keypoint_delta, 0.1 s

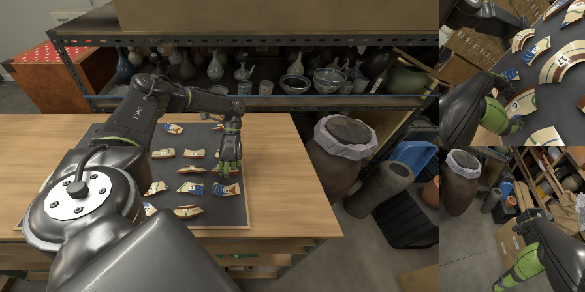R 470 229 -114, 0 100 0, 71 0 70, 96, tips 15 -12 123, 21 106 124, 4 106 125, -13 107 122, -28 104 102. L 23 563 429, 2 100 -8, 16 8 98, 43, tips 15 -18 124, 23 -76 125, 6 -75 125, -10 -40 66, -21 -40 59. Base. Head 46 46. Camera 592, 0 72 70, 100 0 0

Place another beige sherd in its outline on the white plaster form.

R500500500 L500500500499499495501500504t500501500i501500500m501500500r500500501l500500500 B500500500 E499500
